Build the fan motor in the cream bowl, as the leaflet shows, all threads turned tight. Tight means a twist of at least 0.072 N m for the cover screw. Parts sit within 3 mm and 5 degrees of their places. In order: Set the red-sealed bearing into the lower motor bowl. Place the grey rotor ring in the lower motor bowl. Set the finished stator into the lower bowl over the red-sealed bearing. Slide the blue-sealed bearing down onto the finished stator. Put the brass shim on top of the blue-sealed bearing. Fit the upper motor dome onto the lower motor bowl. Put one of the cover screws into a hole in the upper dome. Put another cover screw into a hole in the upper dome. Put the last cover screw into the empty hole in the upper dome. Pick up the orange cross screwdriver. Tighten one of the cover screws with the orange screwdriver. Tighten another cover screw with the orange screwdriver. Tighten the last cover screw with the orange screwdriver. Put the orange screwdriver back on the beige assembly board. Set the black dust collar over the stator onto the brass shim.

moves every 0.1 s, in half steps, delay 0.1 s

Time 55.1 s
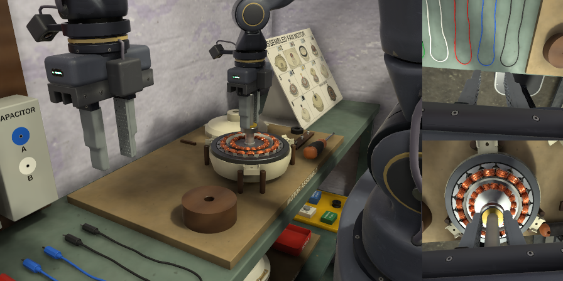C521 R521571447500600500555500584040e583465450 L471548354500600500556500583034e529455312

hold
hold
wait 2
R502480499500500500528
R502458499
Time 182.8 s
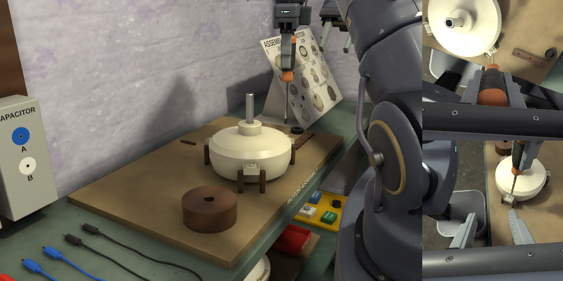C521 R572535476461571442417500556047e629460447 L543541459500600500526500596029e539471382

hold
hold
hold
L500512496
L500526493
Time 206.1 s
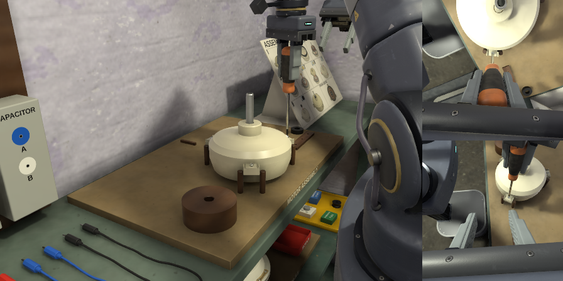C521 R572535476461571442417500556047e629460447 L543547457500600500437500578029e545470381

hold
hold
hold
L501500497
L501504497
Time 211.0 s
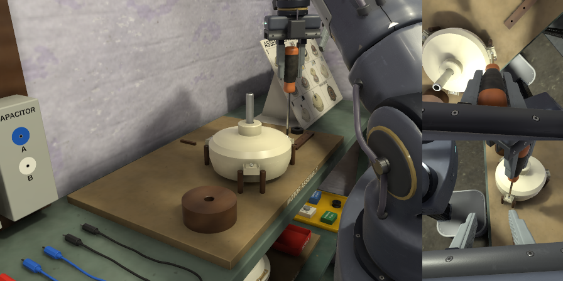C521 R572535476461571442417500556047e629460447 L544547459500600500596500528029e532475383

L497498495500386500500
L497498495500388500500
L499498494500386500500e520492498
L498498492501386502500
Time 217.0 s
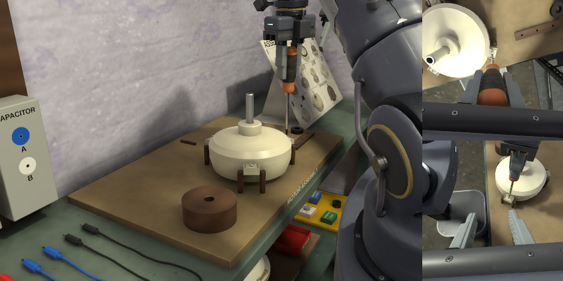C521 R572535476461571442417500556047e629460447 L543547459500600500569500572029e533473382

L496498493500388500500
L499498491501388502500
L499498491501388502500
L500498493502388499500
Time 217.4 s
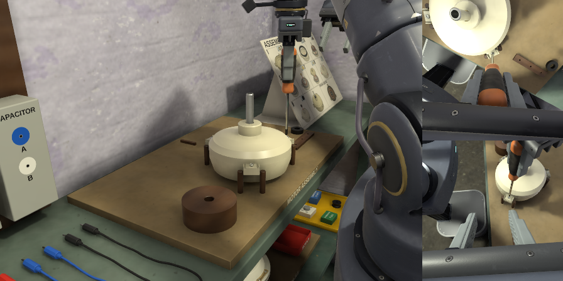C521 R572535476461571442417500556047e629460447 L543547458500600500494500600029e539471381

L502498492502386499500
L503498494500394500500
L502496496500434500500
L501498497
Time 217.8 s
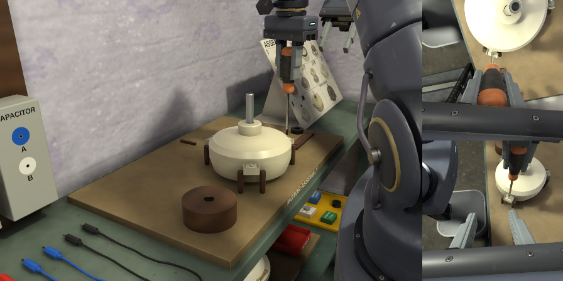C521 R572535476461571442417500556047e629460447 L543547457500600500431500572029e544470381

L501498497500496500500
hold
hold
L500500496
L500504496
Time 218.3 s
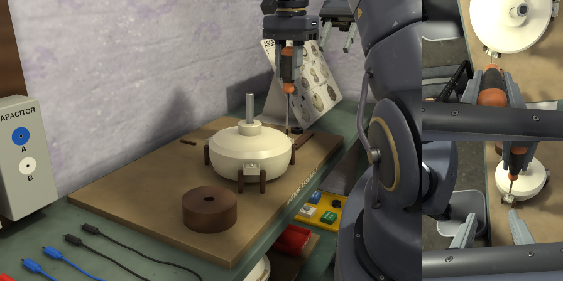C521 R572535476461571442417500556047e629460447 L543547457500600500429500571029e545470381

L501508497
L501512497500502500500
L499508498500516500500
L498504497501534502500
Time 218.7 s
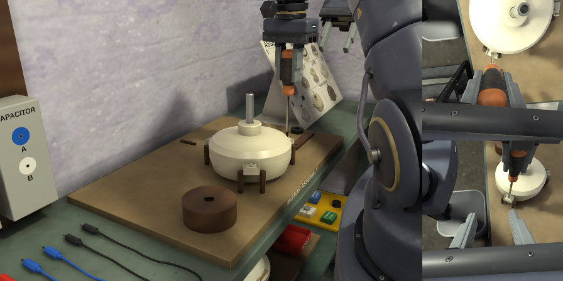C521 R572535476461571442417499556047e629460447 L543549457500600500431500572029e544470381

L499506498501566502500
L498506501500596500500
L497506502500612500500
L498506501500610500500e465514507
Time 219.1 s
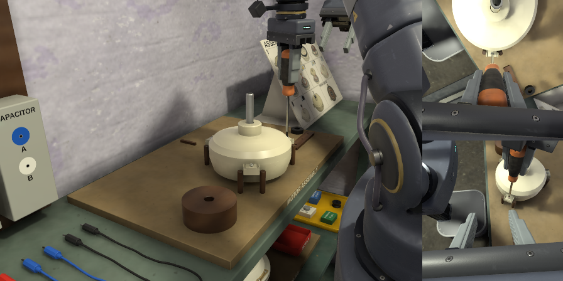C521 R572535476461571442417499556047e629460447 L543549458500600500478500598029e539471382

L501506502501612502500
L501506502501612502500
L501506502500614500500
L503506501500614500500
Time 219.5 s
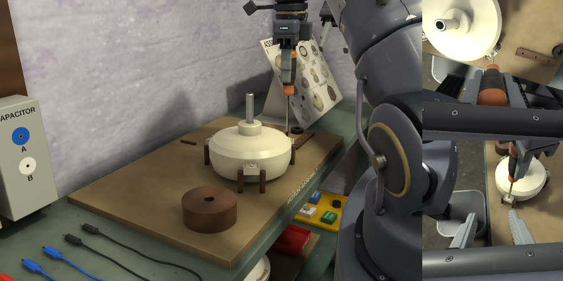C521 R572535476461571442417499556047e629460447 L543549459500600500556500583029e533474383

L504506500500614500500
L504506500500614500500
L503506498500614500500
L505506497502612499500
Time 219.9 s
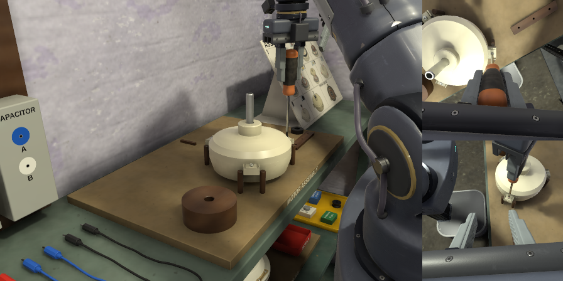C521 R572535476461571442417499556047e629460447 L544549459500600499599500515029e529476384

L504506495502614499500e470518504
L504506495502614499500
L504506495500614500500
L503506494500612500500
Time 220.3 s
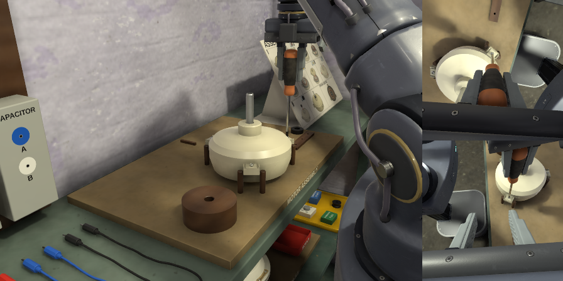C521 R572535476461571442417500556047e629460447 L545549459500600500578500437029e524479384

L502506492500612500500
L502506492502612499500
L500506493500612500500
L499506494499612498500e472524504
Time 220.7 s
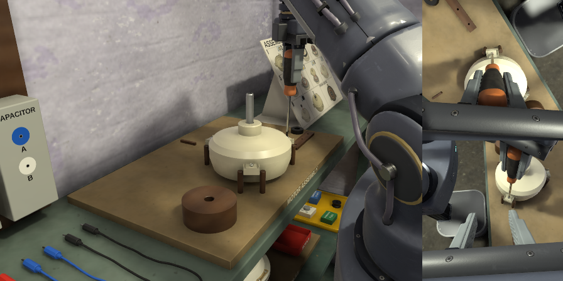C521 R572535476461571442417499556047e629460447 L545549458499600500507500400029e520482384

L498506492499612498500
L498506492500604500500
L499506494500566500500
L500506496500526500500
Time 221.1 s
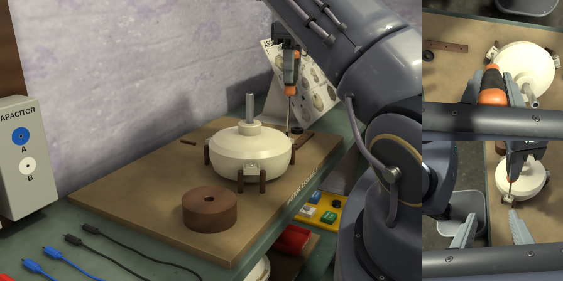C521 R572535476461571442417499556047e629460447 L545549457500600500437500422029e516485384

hold
hold
L501494497
L500484496500500500500
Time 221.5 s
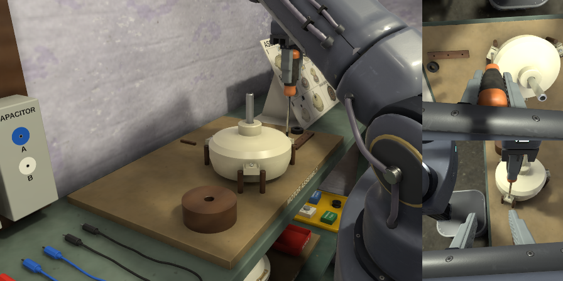C521 R572535476461571442417500556047e629460447 L545549457500600500433500425029e515485384

L500478493503484498500
L498478489508462493500
L496482486510436490500
L498482485512418484500e482474460
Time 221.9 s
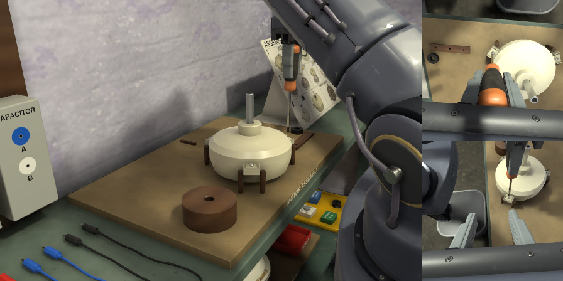C521 R572535476461571442417500556047e629460447 L544545456503600505455506411029e514481380

L503480485511404480500e483472454
L506482487509400476500
L510486490507400473500
L512488493507402468500
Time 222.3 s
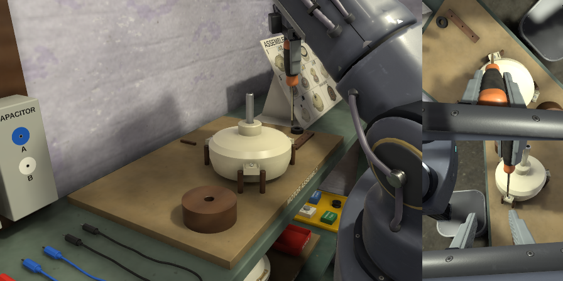C521 R572535476461571442417500556047e629460447 L545542454511598517518515403029e512476372

L515492494505402465500
L518496494500404461500
L520500498498404457500
L521504500496404454500
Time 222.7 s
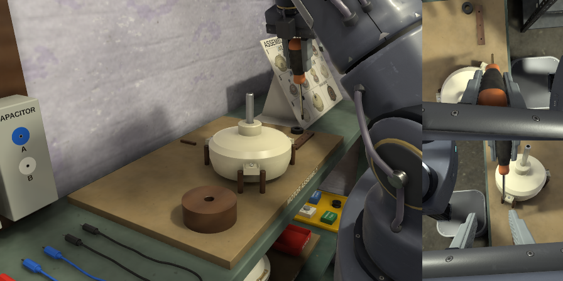C521 R572535476461571442417500556047e629460447 L548541453520593530580502440029e513470363

L521510500495408452500
R500500496 L522514501492410449500
R494510490 L524518502490410443500
R488522479 L523520503490416443500
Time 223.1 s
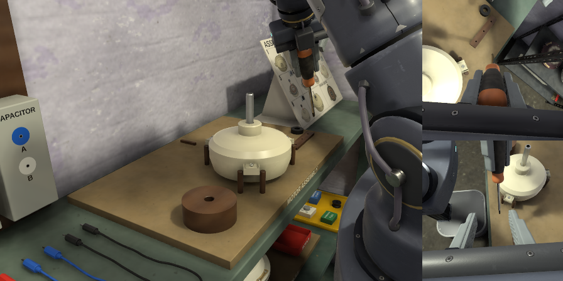C521 R572536475461571442417500556047e629460447 L554544454529585544592462511029e517465358

R478536466 L521526504487418441500
R472548456 L520528507486426443500
R468556449 L515524505489444453500
R466560446 L511518503492460466500
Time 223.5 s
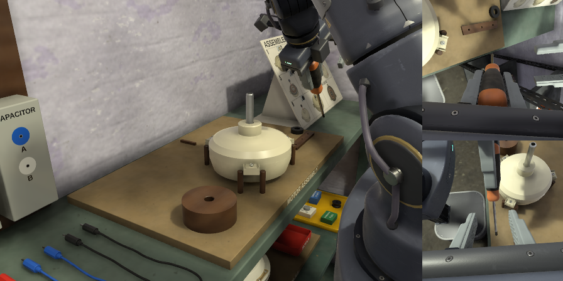C521 R566546467461571441417500555047e629461449 L558550456535576554552436557029e518465360

R470552452 L504508500496480481500
R476542463 L503502498499494494500
R484530472
R489518481500500500460
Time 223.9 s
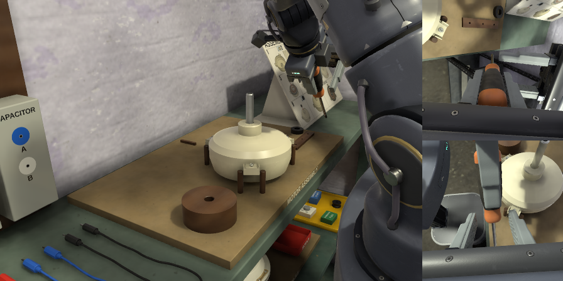C521 R561556459461571441417500555047e629464454 L558552456537574556541433562029e517466360

R496508489500500500460
R498504492500500500460
hold
R501500497500500500460
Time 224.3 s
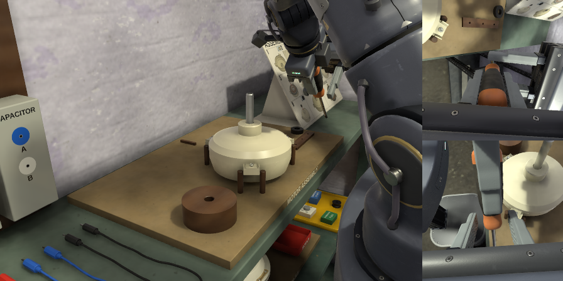C521 R560558458461571441417500555030e628464455 L558552456537574556541433562029e517466360

R501498497500500500470
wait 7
L501498497500500500521
hold
hold
hold
hold
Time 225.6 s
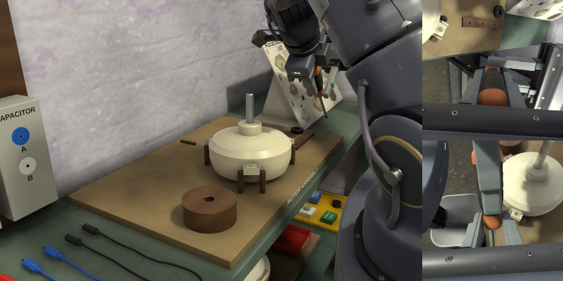C521 R560558458461571441417500555027e628464455 L558551456537575556541433562041e517466360

hold
L497492490
L489478481
R501498497 L481458467
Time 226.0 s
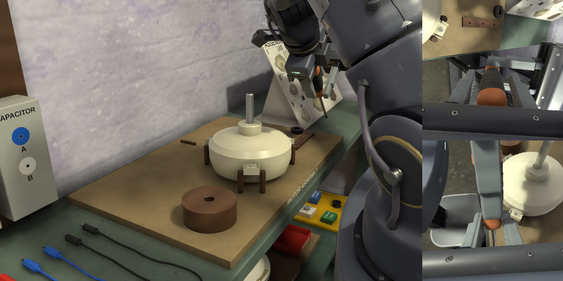C521 R560558458461571441417500555027e628464455 L558550455537575556541433562050e517465358

L471440454
R503502501503500498500 L462434439499500503500
R505512504509500495500 L451440427494500506500
R509524511516500491500 L441456418484500509500
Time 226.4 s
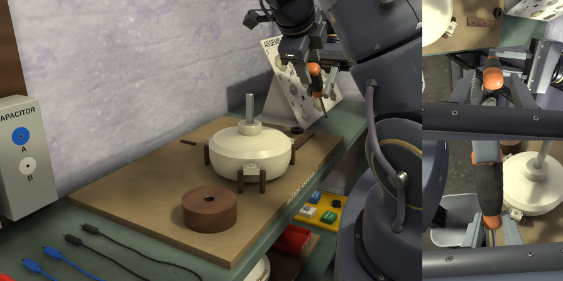C521 R560558458461571442417500555027e628464455 L552540447536575556541434562050e517461346

R513536518522500485500 L430476411476500514500e515484429
R514542524527500482500 L427492408472500519500
R514546529532500479500 L422498404470500520500
R517548529532500479500 L422500404468500521500
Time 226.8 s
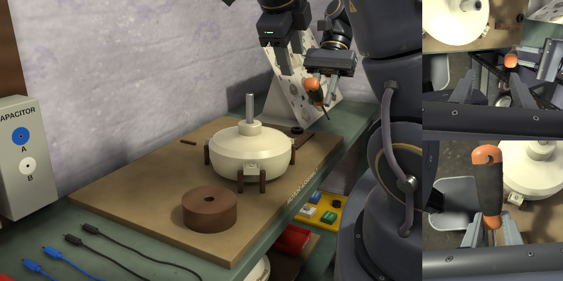C521 R562567463470584455417500555027e626464455 L536534427527587542548450573050e522456327

R519550528532500479500 L421500402468500521500
R520550530532500479500 L422500404468502521500
R519546528534500478500 L422500404468502521500
R519546528533502477500 L424498408470500520500
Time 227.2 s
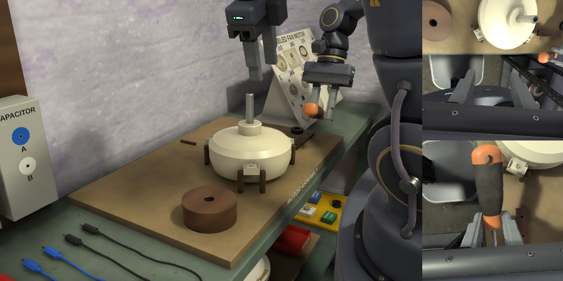C521 R566578469484596476417500555027e622465458 L520534407514597521554475581050e526455320

R518544527529502479500 L431496415472500519500
R514546524525500483500 L443498429477500516500
R511552519519500489500 L459498449483500510500
R508550509512500493500 L477500472490500506500
